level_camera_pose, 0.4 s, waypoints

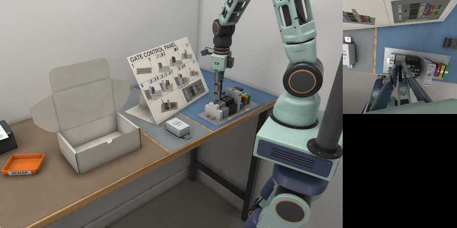R 199 516 1099, 0 100 1, 46 -1 89, 17. Base. Camera 617, 0 49 87, 100 0 0
R550629525500600501546499589017 B500500500

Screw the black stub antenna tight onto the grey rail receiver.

R550629525500600501478499598022
